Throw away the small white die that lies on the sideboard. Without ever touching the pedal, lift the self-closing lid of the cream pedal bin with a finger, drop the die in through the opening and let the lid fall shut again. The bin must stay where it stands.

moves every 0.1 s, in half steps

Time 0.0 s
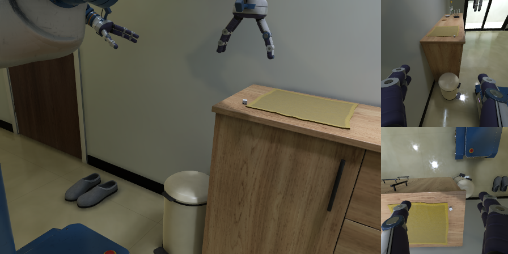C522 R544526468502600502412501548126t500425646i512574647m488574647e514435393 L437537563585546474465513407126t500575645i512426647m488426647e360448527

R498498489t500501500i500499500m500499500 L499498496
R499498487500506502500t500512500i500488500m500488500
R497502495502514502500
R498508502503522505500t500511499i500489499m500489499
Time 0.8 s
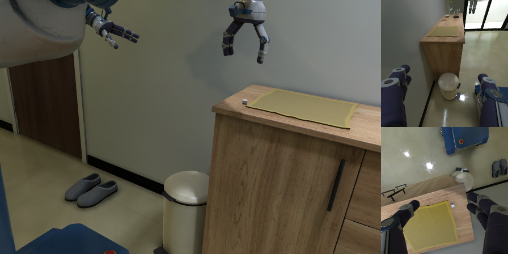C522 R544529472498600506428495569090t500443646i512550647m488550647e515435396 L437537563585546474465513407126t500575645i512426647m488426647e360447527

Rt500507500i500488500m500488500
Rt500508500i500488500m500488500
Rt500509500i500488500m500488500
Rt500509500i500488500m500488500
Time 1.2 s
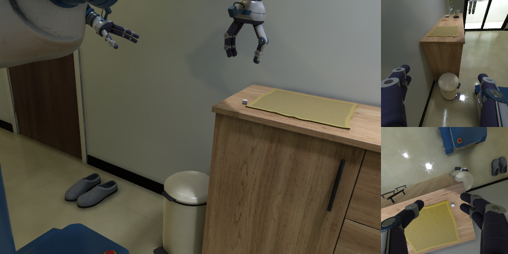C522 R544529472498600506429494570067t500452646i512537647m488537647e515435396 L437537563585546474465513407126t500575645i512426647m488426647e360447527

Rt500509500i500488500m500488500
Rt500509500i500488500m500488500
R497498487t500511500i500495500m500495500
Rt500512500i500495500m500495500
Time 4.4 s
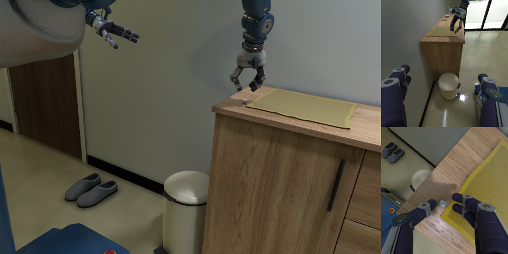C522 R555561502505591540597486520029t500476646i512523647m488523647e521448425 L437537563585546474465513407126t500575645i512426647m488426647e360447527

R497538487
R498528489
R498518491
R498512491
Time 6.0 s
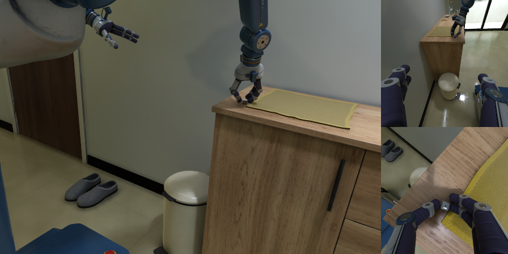C522 R555570502505591540597486520015t500484646i512516647m488516647e522453430 L437537563585546474465513407126t500575645i512426647m488426647e360447527

Rt500506500i500494500m500494500
Rt500506500i500494500m500494500
Rt500501499i500494499m500499499
Rt500500499i500494500
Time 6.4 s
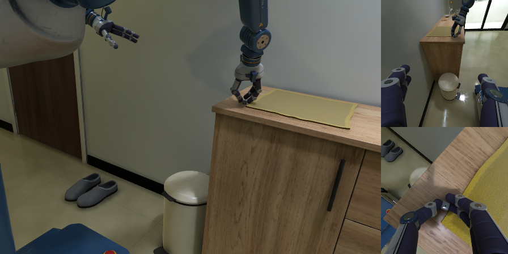C522 R555570502505591540597486520008t500487646i512509647m488515648e522453430 L437537563585546474465513407126t500575645i512426647m488426647e360447527

R500492492i500494500
R498472491i500495500
R494450490i500494500
R481436492498502500500t500502499i500499499m500498499
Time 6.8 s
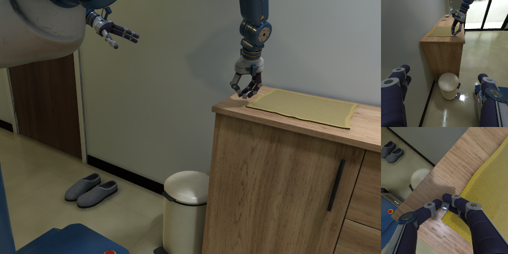C522 R554564502505591541597486520006t500486646i512503647m488515647e521450427 L437537563585546474465513407126t500575645i512426647m488426647e360447527

R470434496t500506497i500497498m500495498
R463452500t500510496i500495497m500492497
R461474500t500511496i500494497m500491497
R474488496m500490497
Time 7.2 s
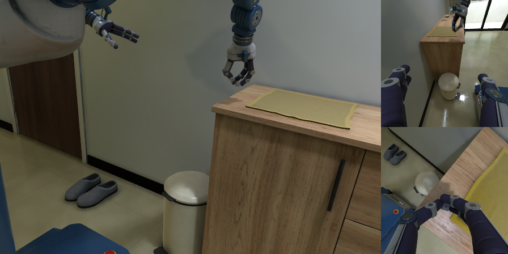C522 R546555504505591540597486519001t500489644i512500645m488515647e517442426 L437537563585546474465513407126t500575645i512426647m488426647e360447527

Rm500489496
hold
Rm500488496
hold
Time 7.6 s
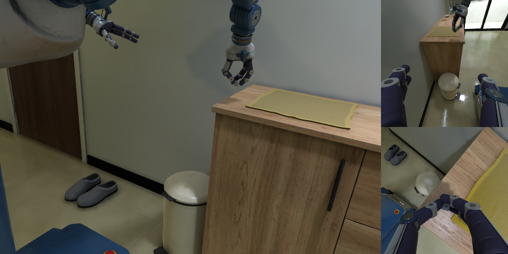C522 R546555504505591540597486519001t500489645i512500644m488515647e516442426 L437537563585546474465513407126t500575645i512426647m488426647e360447527

R490498492
R466506495498504498500
R436518494497510497500
R406530488496512499500
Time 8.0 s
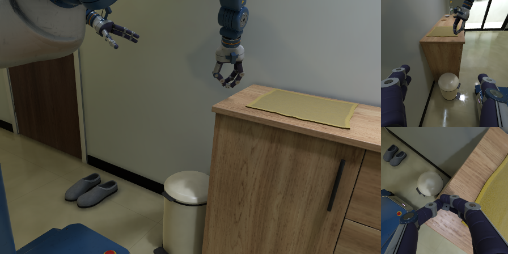C522 R536559506507592539598486515001t500489645i512500644m488515647e512440432 L437537563585546474465513407126t500575645i512426647m488426647e360447527

R389534474500514500500
R379540464501518496500
R378542447499520494500
R386534430500518498500
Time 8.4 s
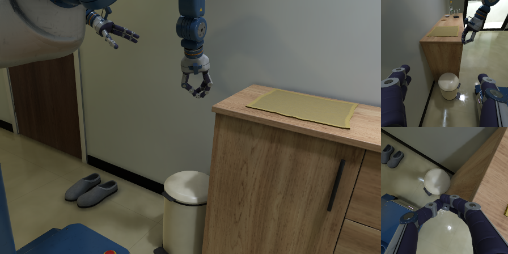C522 R510569499516592537598483502001t500489645i512500644m488515647e493436450 L437537563585546474465513407126t500575645i512426647m488426647e360447527

R403526436505514505500i500498499m500487495
R432518446505510505500
R455512460501506504500
R479506481
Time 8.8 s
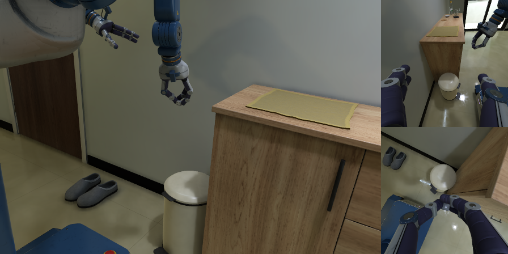C522 R497572489516591537599485495001t500489645i512500644m488515647e478437460 L437537563585546474465513407126t500575645i512426647m488426647e360447527

R493502494500502502500
hold
hold
R498498498
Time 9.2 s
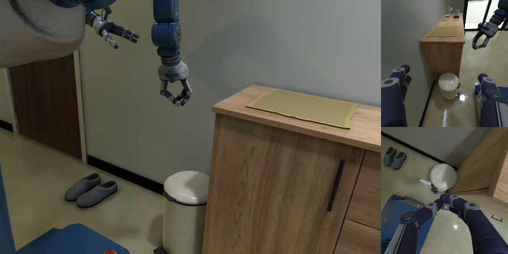C522 R497572489516592537599485494001t500489645i512500644m488515647e477438461 L437537563585546474465513407126t500575645i512426647m488426647e360447527

R498502498 L497500497
R498510498e517526506 L496510499e528540514
R498520498e515536505 L496520499e528552514
R498532498e513546505 L497530497e528562512
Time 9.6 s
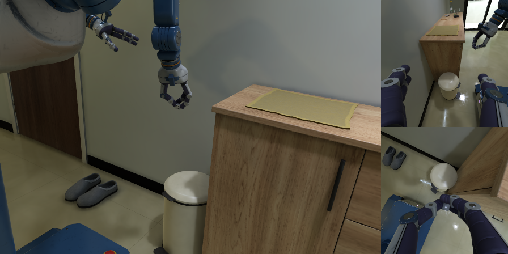C522 R497576489516592537599485494001t500489645i512500644m488515647e478440461 L437540563585546474465513407126t500575645i512426647m488426647e360450527

R497540497e515556507 L497538497e528570514
R497550497e518564512 L497548497e531576517
R498548498e518562512 L496546499e531574517
R498542498e515558507 L498542498e530572515
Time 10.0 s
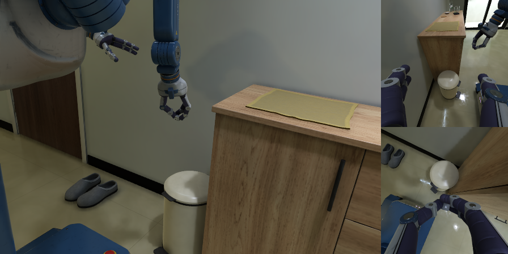C522 R497586489516592537599486494001t500489645i512500644m488515647e479450462 L437551563585546474465513407126t500575645i512426647m488426647e361460528

R498538498e511554504 L498538498e528570512
R498538498e511554504 L497536497e526568512
R498540498e513556507 L497538497e526570512
R498542500e513558507 L496540499e526570514
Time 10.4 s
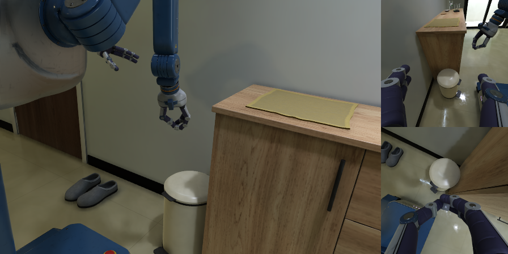C522 R497595489516592537599485494001t500489645i512500644m488515647e479459461 L437560563585546474465513407126t500575645i512426647m488426647e361469528

R498540500t500508497i500499500m500486494e511554506 L496540499e526570512
R497538497e511554504 L497538497e526568512
R497538497e513554505 L497538497e526568512
R498540498e513556507 L498538498e526568512
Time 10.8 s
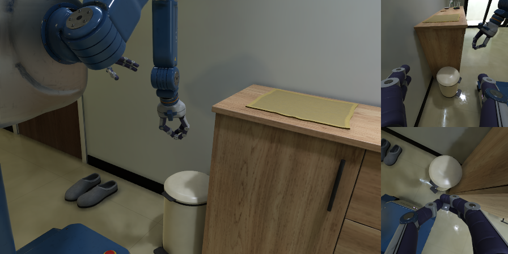C522 R497604489516592537599486494001t500489645i512500645m488514647e478468462 L437569563585546474465513407126t500575645i512426647m488426647e361478528

R498540498e513556505 L498538498e526568512
R498540498e513556507 L497540497e526568512
R498538498e513554507 L497538497e524568511
R498536498e511554506 L496536499e526566512
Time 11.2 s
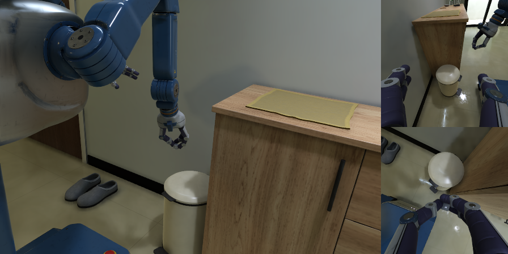C522 R497613489516592537599485494001t500489645i512500645m488514647e479477462 L437578563585546474465513407126t500575645i512426647m488426647e361487528

R498538498e511554506 L498536500e526566512
R498538500e511554506 L498536498e524566511
R498534498e510550502 L497532497e523564509
R498524498e506540499 L497524497e521558509
